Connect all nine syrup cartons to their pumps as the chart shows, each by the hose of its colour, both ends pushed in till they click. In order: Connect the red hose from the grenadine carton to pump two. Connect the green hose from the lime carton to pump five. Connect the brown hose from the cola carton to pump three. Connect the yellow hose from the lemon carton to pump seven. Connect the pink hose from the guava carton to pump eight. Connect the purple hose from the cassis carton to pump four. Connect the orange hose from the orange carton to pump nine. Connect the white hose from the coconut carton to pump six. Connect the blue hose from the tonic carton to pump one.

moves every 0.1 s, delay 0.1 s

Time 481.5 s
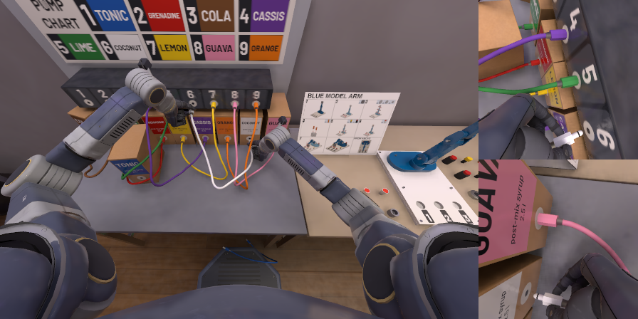C555 R513654372432547556556583498004t514533624i516560625m507545563r490542556l478541551e581617284 L452608377559554560571430494005t517467624i516440625m507454562r490457555l478458550e394585289 E500555

R499499504503506500500e489508497 L499499506492508501500
R500500502e492505498 L499499505494507501500
R501499504501501500500 L500499503496504500500
R500500505 L501499503
R501499504 L501499504
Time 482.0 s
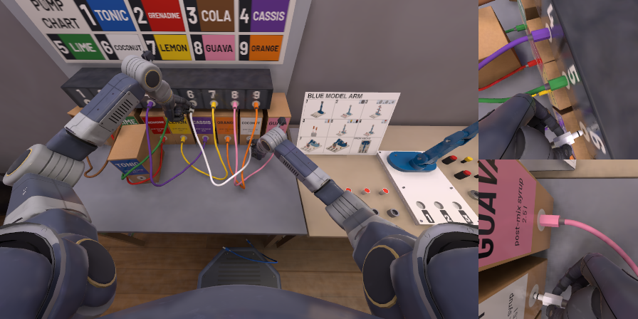C555 R513654375437545563556583497004t514533624i516560625m507545563r490542556l478541551e577620284 L451608380565560546570429494005t517467624i516440625m507454562r490457555l478458550e396581293 E500555

Re496501501 L500499505
R501499500 L500499503501499500500
L501499500502498500500
L501500499505496500500t502483494i503515494m500501501l500500501
L501500499507494500500t501485495i502514495
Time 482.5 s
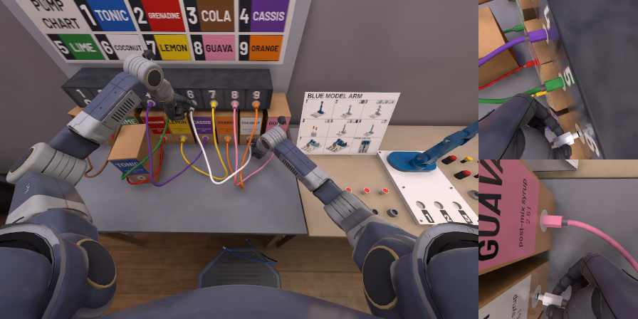C555 R513653376437545563556583497004t514533624i516560625m507545563r490542556l478541551e576620284 L451608382564559549570429494005t517467624i516440625m507454562r490457555l478458550e397581294 E500555

L500500499507493500500
L500500499507493499500t502482494i503517494l501500500
Lt503479492i504521492
Lt504476491i505524490
Lt504473489i505527488
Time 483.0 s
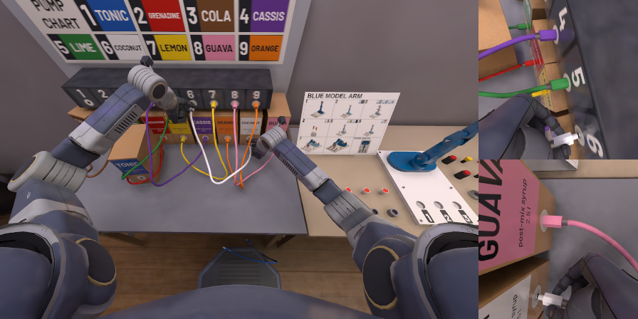C555 R513653376437545563556583497004t514533624i516560625m507545563r490542556l478541551e576620284 L451608382559553561570429494004t516466624i516440625m507455563r490457555l478458551e395585291 E500555

Lt505470487i506529486
R500500500t504522492i504479491r500501500 Lt505469486i506530485
R500499502t505530487i506471486 L501497503496499501500
R500499505499501500500t505531486i506470485 L501496506492499501500
R500498508498502500500 L501496509492497500500
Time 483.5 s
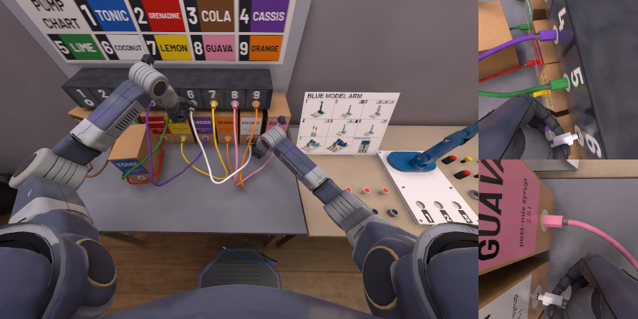C555 R513653377437545563556583496004t514533624i516560625m507545563r490543556l478541551e576620285 L452608382558556559571430497003t516466624i516440625m507455563r490457555l478458551e396584293 E500555

R500498510497503500500 L502497511494496500500e511485515
R500498511496504500500 L502498510494495500500e512488514
R500497511495504500500 L502498511495494500500e514491514
R500496513495504500500 L503498513495494501500e515490514
R500497515496504501500 L503498515496495500500t509471487i506530485e514489513
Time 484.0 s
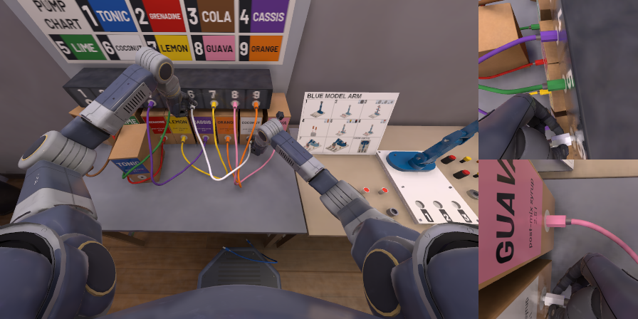C555 R513653381441551562556582486003t511535623i515561625m507545563r490543556l478541551e573616292 L452607387553564556571430512002t512465623i515439625m507455563r490457555l478458551e402578301 E500555

R500497516496503501500 L503498515497496500500t507471487
R499497516497503500500 L504499513497497500500
R499497513499502500500 L504499511499498500500
Rt509527488i506467484 L503500510
hold
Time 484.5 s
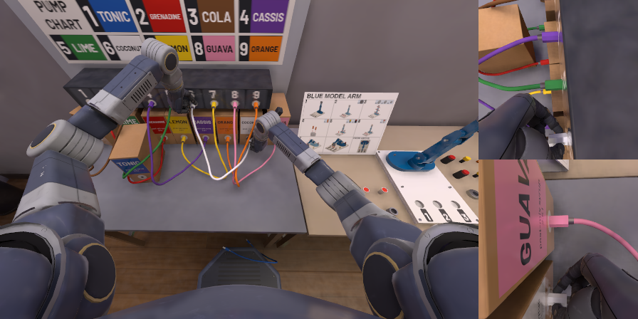C555 R513653383443556561555581477001t508538622i515562626m507545563r490543556l478541551e570612298 L452606389550568554570432521000t508461622i515436626m507455563r490457555l478458551e407574306 E500555

hold
hold
hold
R500499509503500500500t511526489 L503501508502501500500t508480492i505527489
R500499507504499500500t510517494i504475490m500500502r500500501l500500501 L502501506504502499500t504492498i502511497
R501500504505498500500t509498500i501494497m500500504r500498504l500499503 L501501503505504499500t500501500i500499500
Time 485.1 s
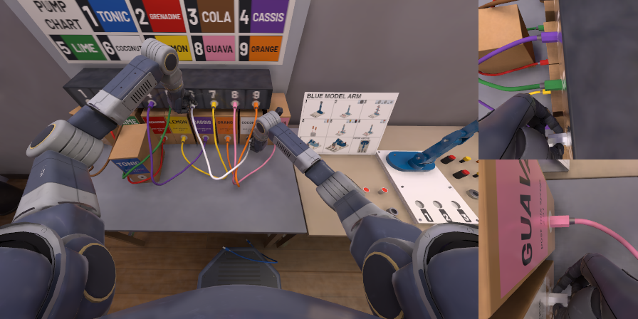C555 R513653383443555561555581478001t507538622i516562626m507545563r490543556l478541551e570613297 L452606389550567555570432520001t507461622i515436626m507455563r490457555l478458551e407574305 E500555

R502499501505497500500t508483503i500510500m500497508r500499506l501498507 L499500499505504500500t500502500i500498500
R506497498504498500500t507481503i500513500m500499506r500499504l501499504 L495497495503503500500t501503500i500498500
R508493492504498500500t506481502i499514500l500500502 L491492490502502500500t501503500i500497500
R511487487504497500500t507484501i499506500m499501505r500500502l500500502 L487485482t504514501i500490500m500501505r500501502l500501501
R513484481504496500500t506489500i500501500 L484482475501501500500t506516502i500492500m500502507r500502506l501502505
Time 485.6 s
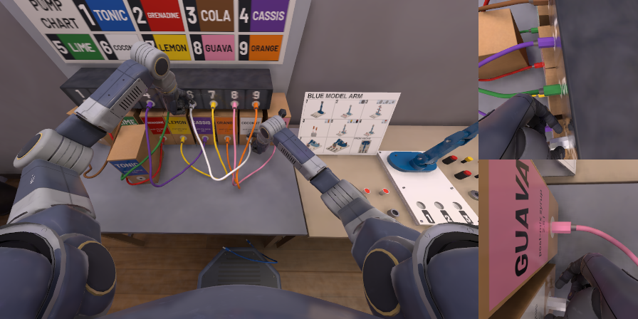C555 R515651379440551562555582487026t515518624i515576625m507543571r490541562l478540557e574616290 L449604385553563556571430512008t507466622i515432626m507455563r490457556l478458551e401576298 E500555

R514482474505494500500t500499500i500499500r500500502e518510477 L483481469501504501500m500501508r500502504l500502504e479497481
R514479470506492500500t498504500r500500502l501500501e518511473 L486483464501509502500t504505501m500500506r500503504l500500504e477496478
R515475469505490500500t498506500e517509474 L492486461502517505500t502502500m500499504r500501505l501501504
R514472470504489500500r500499501e515505479 L498490460504525508500l501501504
R514470471502488499500t499502500r500499501e515500485 L502492460505530509500r500499503
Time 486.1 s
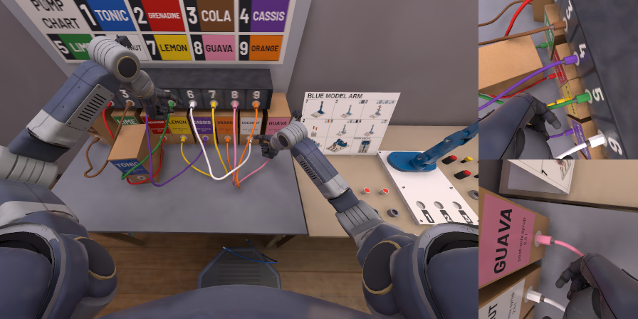C555 R523637364431545557556583504027t516517624i515576625m506544574r490541565l479540559e584622275 L442595364561565545576436491026t514481624i515425626m507456573r490460564l479461558e387576284 E500555

R514469472501487498500e516496491 L503493460507532509500t501500500m500500501
R515467473501486496500e517492495 L504494459508532508500r500500501
R514467472501483494500e519488499 L505494459509532507500
R514465472503479492500e522483502 L505495460510532506500
R514464472505475489500e524479504 L505496462510532505500
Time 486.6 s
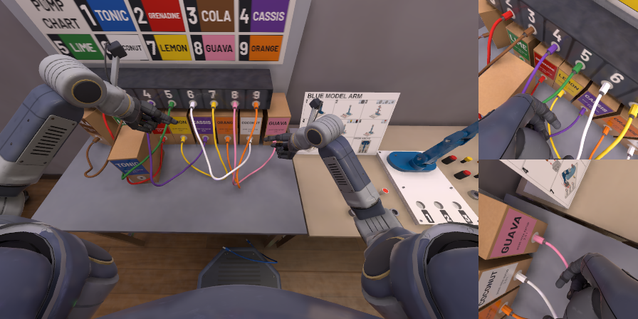C555 R531620348421550536560577524026t515518624i515576625m506544574r490540566l479540559e594617272 L445592341569571516563453438026t515481624i515425626m507456574r490460566l479461559e379581266 E500555

R514464471506473487500e524476505 L506499466510532505500
R513465471508472487500e523476502 L508503470511531505500
R513466472510472488500e522478498 L509506472513531504500
R513469472511471489500 L509507472513531504500
R512477474512471491500 L508507473514530502500
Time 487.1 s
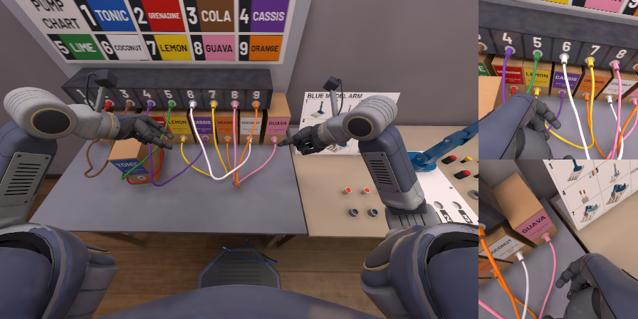C555 R537604333424564508555558561026t515518624i515576625m506544574r490540566l479540559e604607272 L448594326566575495524473407026t515481624i515425626m507456574r490460566l479461559e379590253 E500555

R511486476514470492500 L508507473514530501500
R510493477516470493500 L508507474513529500500
R510498478516470494500 L507506477512527499500
R509499479517470496500e497515469 L505505483509520498500
R509499479518469498500e493517469 L503503489505513498500
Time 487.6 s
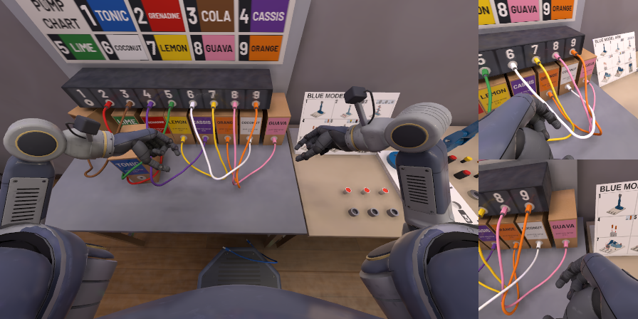C555 R544599320435575488516529594026t515518624i515576625m506544574r490540566l479540559e609609261 L452598312558579481473497404026t515481624i515425626m507456574r490460566l479461559e386605243 E500555

R510499479517470500500e489519473 L502501494
R510500480516473502500e487517479
R507500485512479502500
R504500490508486502500 L500500499
R502499494504493501500 L500500499
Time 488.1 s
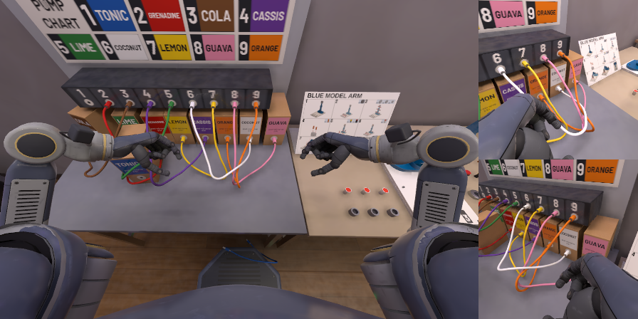C555 R548599310441579480470502595026t515518624i515576625m506544574r490540566l479540559e603617248 L453598310558579478465500406026t515481624i515425626m507456574r490460566l479461559e387608242 E500555

hold
hold
hold
B497500500
B490500500
B480500500
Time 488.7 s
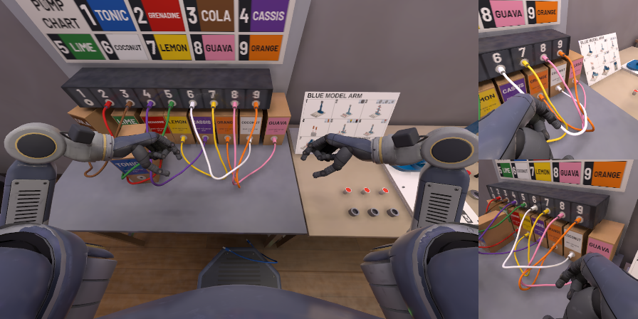C555 R549599309442579479466500594026t515518624i515576625m506544574r490540566l479540559e603618247 L453599310558579478465500406026t515481624i515425626m507456574r490460566l479461559e388608241 E500555

L500498495501500500500 B469501499
B459501499
R500499496 B450500499
B443500499
B439501498
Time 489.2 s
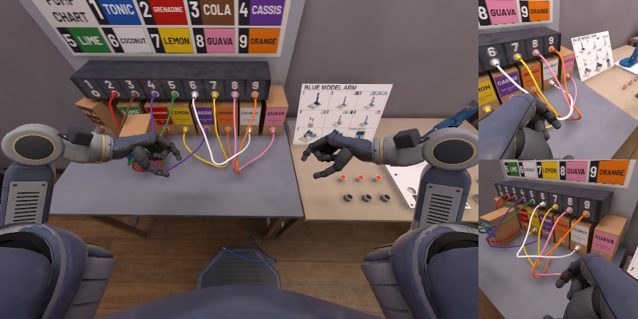C555 R549598309442579480467500594026t515518624i515576625m506544574r490540566l479540559e603618246 L453598309558579479465500406026t515481624i515425626m507456574r490460566l479461559e388608241 E500555

B436501498
B435500498
B435500499
B437500499
B441501499
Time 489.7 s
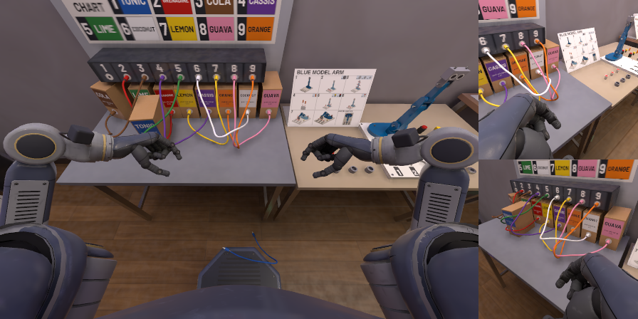C555 R549599310442579480467500594026t515518624i515576625m506544574r490540566l479540559e603618247 L453598310558579479465500406026t515481624i515425626m507456574r490460566l479461559e388608242 E500555

B447501498
B454500499
B463500499
B473500499
B484500499
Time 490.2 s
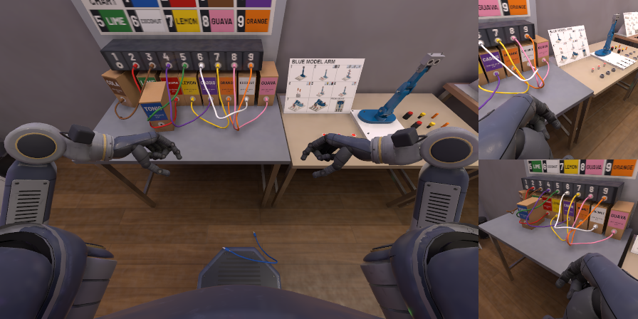C555 R549598310442579480467499594026t515518624i515576625m506544574r490540566l479540559e603618249 L453598311558579479465500406026t515481624i515425626m507456574r490460566l479461559e388608243 E500555

hold
L500501503
hold
hold
hold
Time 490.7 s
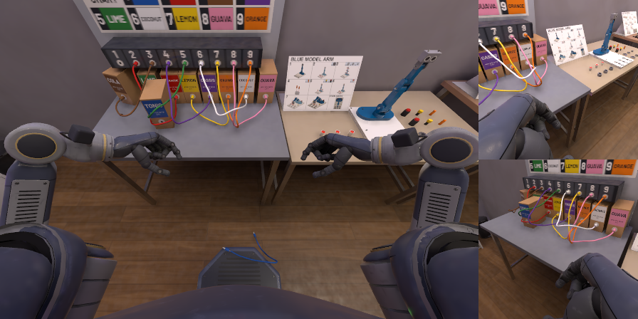C555 R549599310442579479467500594026t515518624i515576625m506544574r490540566l479540559e602618247 L453599310558579479465500406026t515481624i515425626m507456574r490460566l479461559e388608241 E500555

hold
hold
R500501500 L500501500
R500503500e500503501 L500503500e500503501
R500506499e501507501 L500506499e500507501
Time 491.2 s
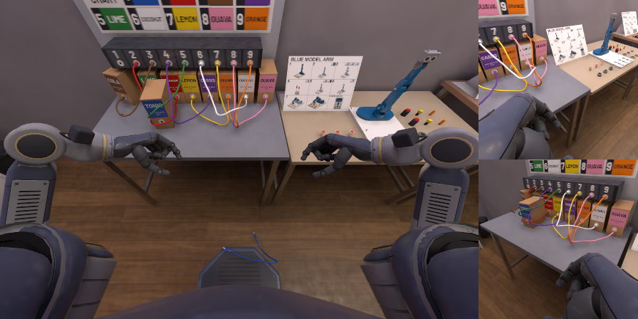C555 R549599310442579480467500594026t515518624i515576625m506544574r490540566l479540559e602618247 L453599310558579479465500406026t515481624i515425626m507456574r490460566l479461559e388608242 E500555

R500509499e501510501 L500509499e499510501
R500512499e501513500 L500512499e499512501
R500516499e500516500 L500516499e500516500
R500519499e500519500 L500519499e500519500
R500521499e499521500 L500521499e501521500
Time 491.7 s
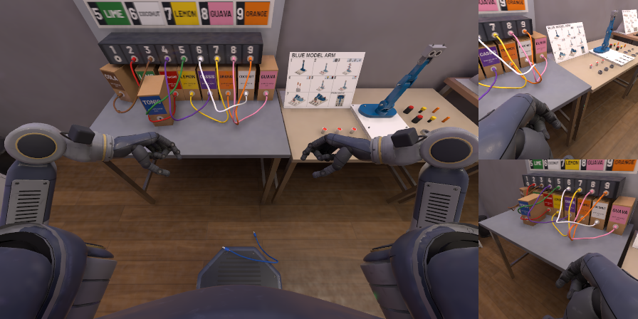C555 R549599310442579480467500594026t515518624i515576625m506544574r490540566l479540559e602618247 L453599310558579479465500406026t515481624i515425626m507456574r490460566l479461559e388608242 E500555

R500523499e497523498 L500523499e502523499
R500524499e497523498 L500524499e502523498
R500522499e498522499 L500522499e501522499
R500520499e500520500 L500519499e500520500
R500519499e501519501 L500519499e499519501
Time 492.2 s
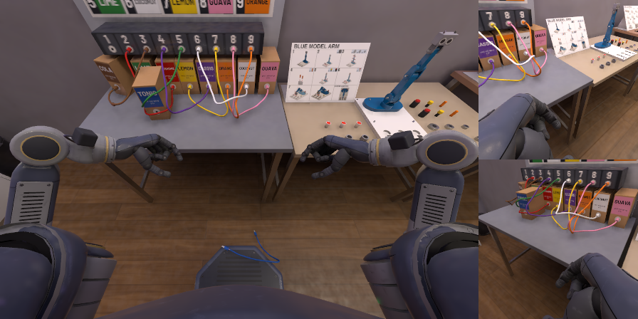C555 R549600310442579480467500594026t515518624i515576625m506544574r490540566l479540559e601620246 L453600310558579479465500406026t515481624i515425626m507456574r490460566l479461559e389610241 E500555

R500521499e500521500 L500521499e500521500
R500519499e501520501 L500520499e500520501
R500519499e501520501 L500519499e500520501
R500520499e500521500 L500520499e500520500
R500520499e500520500 L500520499e500520500
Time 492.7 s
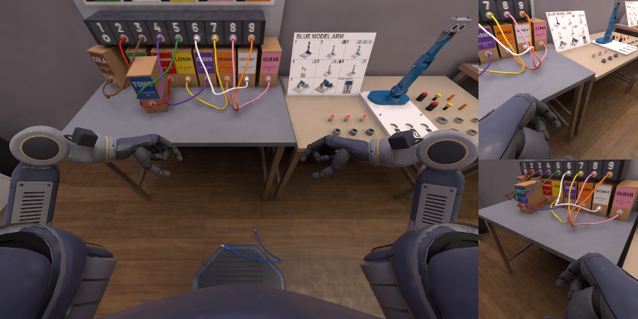C555 R549600310442579480467500594026t515518624i515576625m506544574r490540566l479540559e601619247 L453600310558579479465500406026t515481624i515425626m507456574r490460566l479461559e389609241 E500555

R500519499e501519500 L500518499e499519501
R500520499e500520500 L500519499e500520500
R500520499e499520500 L500520499e500520500
R500519499e500520500 L500520499e500520500
R500519499e501519501 L500519499e500520501
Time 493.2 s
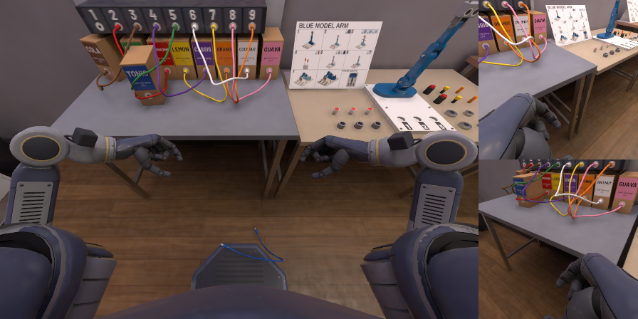C555 R549601310442579480467500594026t515518624i515576625m506544574r490540566l479540559e601621246 L453600310558579479465500406026t515481624i515425626m507456574r490460566l479461559e389610241 E500555

R500519499e501519501 L500519499e499520501
R500520499e500521500 L500520499e500520500
R500520499e499521500 L500520499e500520500
R500520499e500520500 L500520499e500520500
R501519499e501519501 L500519499e499520501
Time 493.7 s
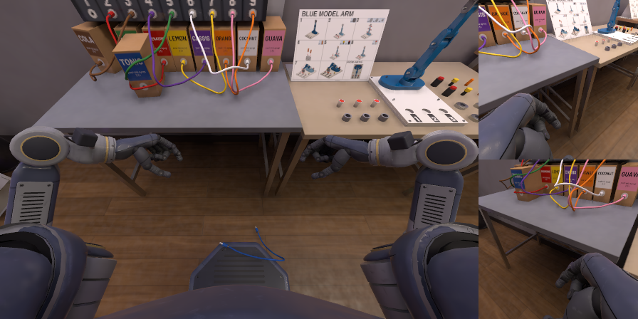C555 R549601310442579480467500594026t515518624i515576625m506544574r490540566l479540559e601620246 L453600310558579479465500406026t515481624i515425626m507456574r490460566l479461559e389609241 E500555

R501519499e501519501 L500519499e499520501
R500520499e500521500 L500520499e500520501
R500520499e500520500 L500520499e500520501
R500521499e500521500 L500520499e500521500
R500521499e500521500 L500521499e500521500
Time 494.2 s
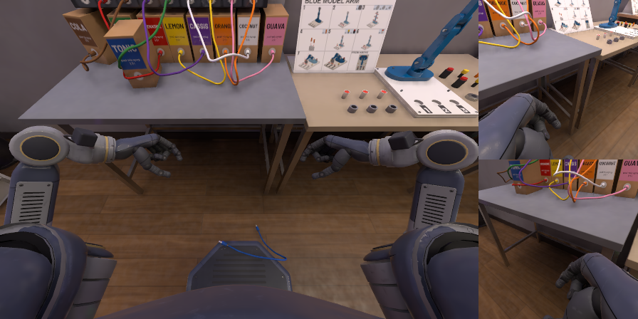C555 R549600310442579480467500594026t515518624i515576625m506544574r490540566l479540559e601619246 L453600310558579479465500406026t515481624i515425626m507456574r490460566l479461559e389609241 E500555

R500519499e501520501 L500520499e499520501
R500519500e501520501 L500519500e499520501
R500520500e500520501 L500519500e500520501
R500520499e500520500 L500520499e500520500
R500521499e500521500 L500521499e500521500
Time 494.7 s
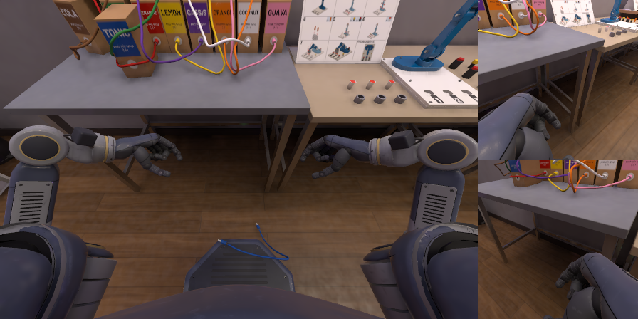C555 R549600310442579480467500594026t515518624i515576625m506544574r490540566l479540559e601619247 L453600310558579479465500406026t515481624i515425626m507456574r490460566l479461559e389609241 E500555

R500521499e500521500 L500521499e500521500
R500520499e500521500 L500520499e500521500
R500520499e500521500 L500520499e500521500
R500520499e500521500 L501520499e500521501
R500520499e500520500 L501520500e500520501
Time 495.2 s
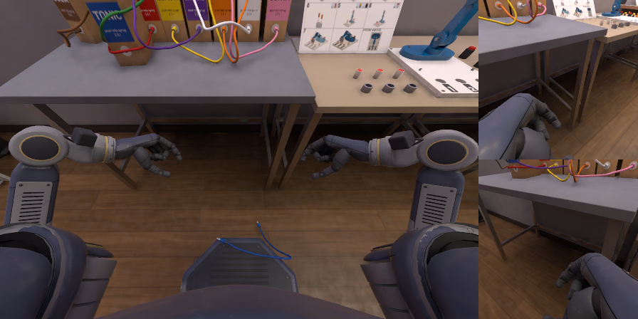C555 R549600310442579480467500594026t515518624i515576625m506544574r490540566l479540559e601619247 L453600310558579479465500406026t515481624i515425626m507456574r490460566l479461559e389609241 E500555

R500519500e501519501 L500519500e499519500
R500518500e502518502 L499518499e499518501
R500515499e504517502 L500516499e497517502
R500512499e504514503 L500512499e497514503
R500509499e502511502 L500509499e498510502
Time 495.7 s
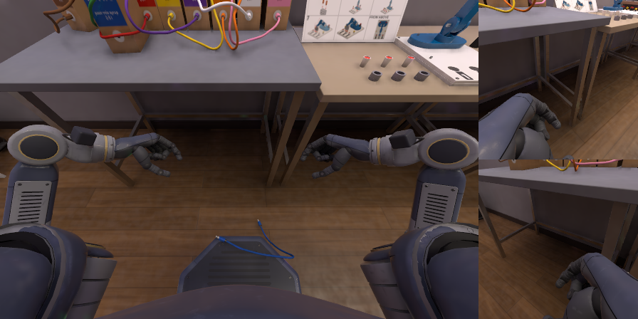C555 R549599310442579480467500594026t515518624i515576625m506544574r490540566l479540559e602619247 L453599310558579479465500406026t515481624i515425626m507456574r490460566l479461559e388608242 E500555

R500506499e500507500 L500506499e500507500
R500503499 L500503499
hold
hold
hold
R500503500 L501502500
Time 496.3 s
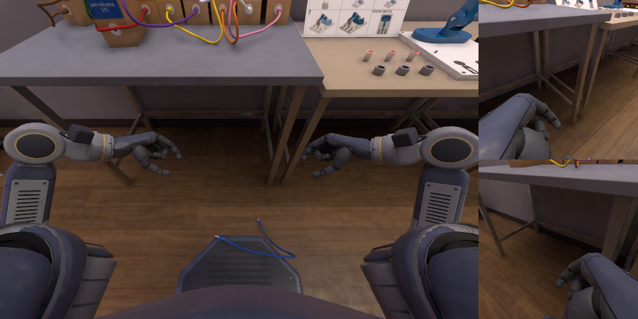C555 R549599310442579480467500594026t515518624i515576625m506544574r490540566l479540559e602618247 L453598310558579479465500406026t515481624i515425626m507456574r490460566l479461559e388608242 E500555

R500507500e500507500 L501507500e500507500
R500512499e502513501 L500513499e499513501
R500517499e502518501 L500518499e499519501
R500522499e499522499 L500522499e501522499
R500527500e495526497 L500526499e504525497
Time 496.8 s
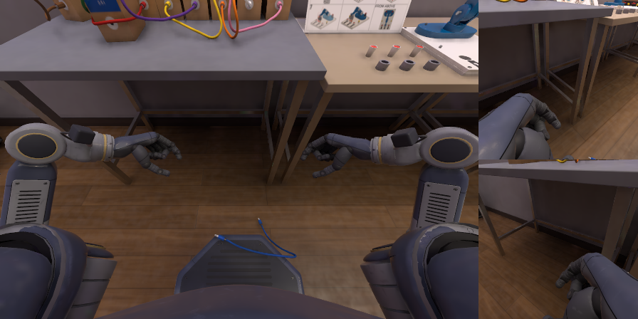C555 R549599310442579480467500594026t515518624i515576625m506544574r490540566l479540559e602618247 L453599310558579479465500406026t515481624i515425626m507456574r490460566l479461559e388608242 E500555

R500524499e496524498 L500524499e503524498
R500520499e499521500 L500520500e500521500
R500520499e500520500 L500519500e499519500
R500521500e500520500 L500520500e500520500
R500519500e501519501 L499519499e500520500
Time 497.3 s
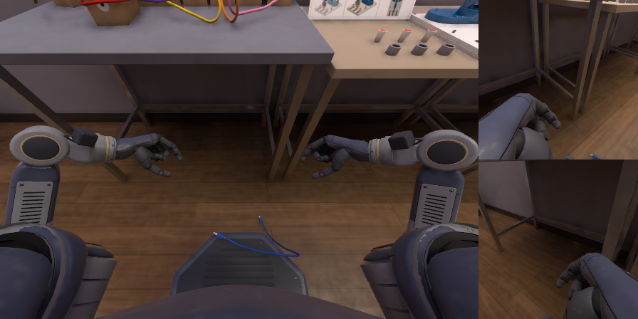C555 R549600310442579480467500594026t515518624i515576625m506544574r490540566l479540559e601619247 L453600310558579479465500406026t515481624i515425626m507456574r490460566l479461559e389609241 E500555

R500519499e501519501 L500519499e500520500
R500520499e500520500 L500520499e500520500
R500520499e500521500 L500520499e500520500
R500519500e501520501 L500519500e499520501
R500519500e501520501 L500520500e500520501
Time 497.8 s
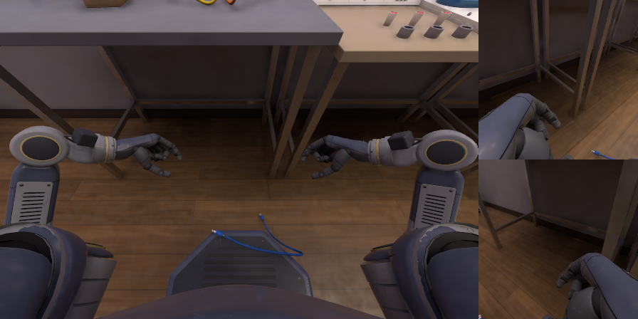C555 R549600310442579480467500594026t515518624i515576625m506544574r490540566l479540559e601619247 L453600310558579479465500406026t515481624i515425626m507456574r490460566l479461559e389609241 E500555

R500520500e500520500 L500520500e500520500
R500520499e500520500 L500519499e500520500
R500520499e500520500 L500519499e500520500
R500517499e502519501 L500518499e499518501
R500512500e505515504 L500513500e496515503
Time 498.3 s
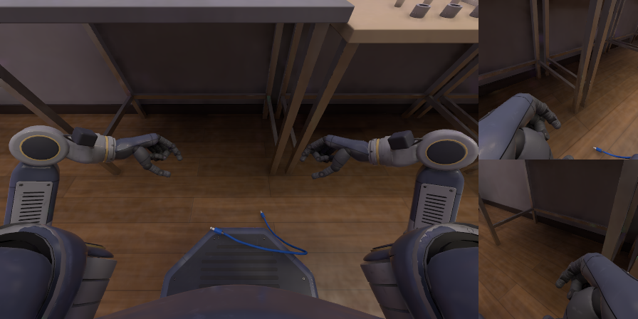C555 R549600310442579480467500594026t515518624i515576625m506544574r490540566l479540559e601619247 L453600310558579479465500406026t515481624i515425626m507456574r490460566l479461559e389609241 E500555

R500506500e504508503 L500506500e497508503
hold
R501500499
hold
hold
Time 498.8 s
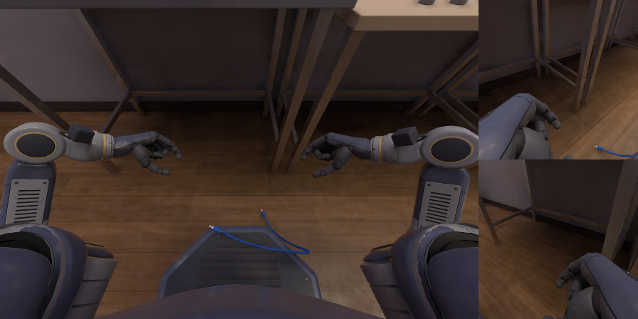C555 R549599310442579480466500594026t515518624i515576625m506544574r490540566l479540559e602618248 L453598310558579479465500406026t515481624i515425626m507456574r490460566l479461559e388608242 E500555

hold
R498507501501496499500
R496516503502491497500
R494527506503484494500
R492536509504478492500
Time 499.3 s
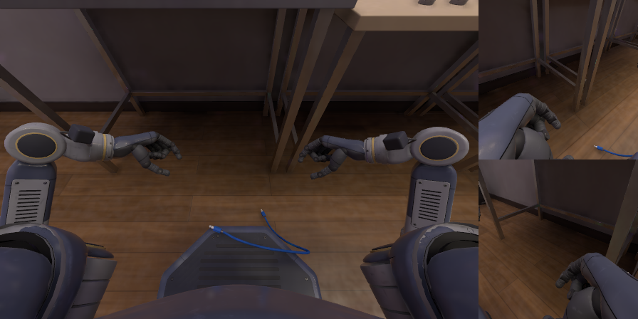C555 R548604311446581476458499591026t515518624i515576625m506544574r490540566l479540559e601619248 L453599310558579479465500406026t515481624i515425626m507456574r490460566l479461559e388608242 E500555

R490541509505475492500
R490543509506474492500e497501512
R490544509508474493500e498500513 L500500499
R490544509509474494500e498500513
R490544509509474494500
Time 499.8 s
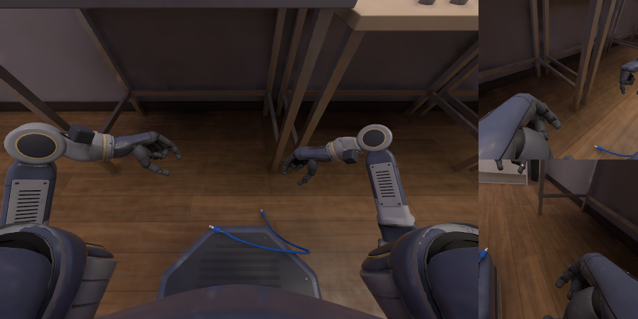C555 R543630316476591466417499556026t515518624i515576625m506544574r490540566l479540559e599620257 L453598310558579479465500406026t515481624i515425626m507456574r490460566l479461559e388608242 E500555

R491543508510474495500
R491543508510475496500
R491544507510476497500
R492545504509478498500e494501508
R493545500508482499500e493503503
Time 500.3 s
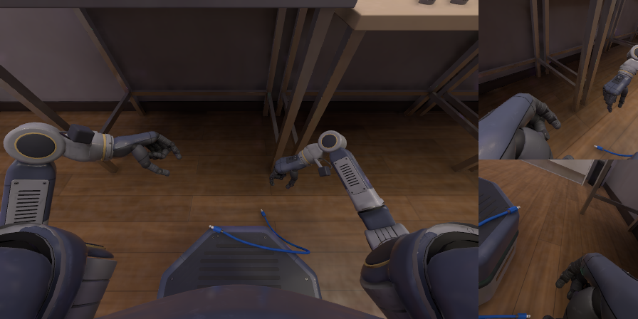C555 R539652320495596474401500517026t515518624i515576625m506544574r490540566l479540559e596620263 L453598310558579479465500406026t515481624i515425626m507456574r490460566l479461559e388608242 E500555

R494545497507486499500e491507497
R494546495506489500500e490510494
R495546494506490500500e490509494
R495546493506490501500e490508495
R495546493505490501500
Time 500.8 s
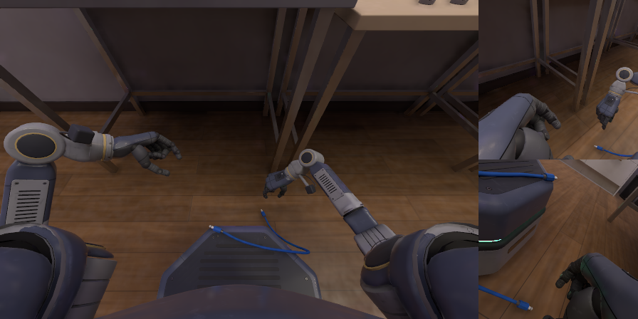C555 R536678318501599485400500492026t515518624i515576625m506544574r490540566l479540559e591624262 L453598310558579479465500406026t515481624i515425626m507456574r490460566l479461559e388608242 E500555

R495546493505490500500
R495545493505491501500
R495541494505492501500
R497531496504493501500
R498520497502495501500
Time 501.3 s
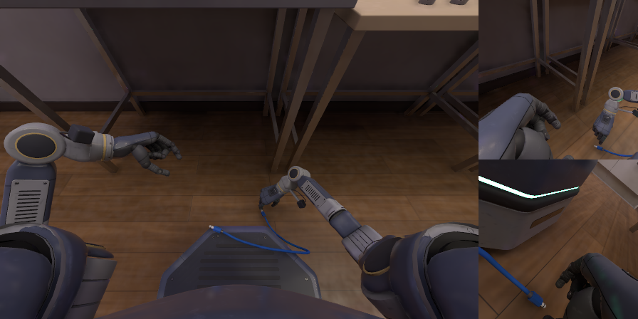C555 R534702315502600493403500474026t515518624i515576625m506544575r490540566l479540559e585627262 L453599310558579479465500406026t515481624i515425626m507456574r490460566l479461559e388608242 E500555

R499509498501498500500
hold
hold
R500500500
hold
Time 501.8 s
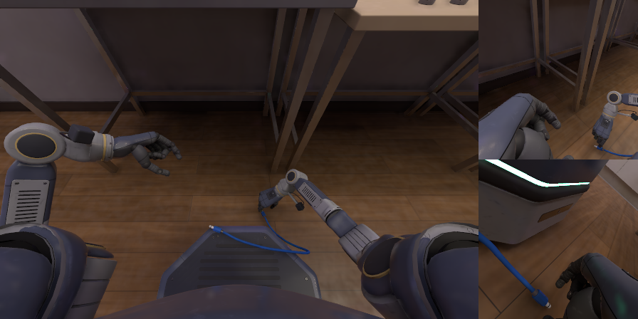C555 R533706315502600495404500471026t515518624i515576625m506544575r490540566l479540559e583628263 L453599310558579479465500406026t515481624i515425626m507456574r490460566l479461559e388608242 E500555

R499503499t500504500i500495500
R496509495
R494514493t500504500i500495500
R495518492t500504500i500495500
R497518494t500504500i500495500e496501502
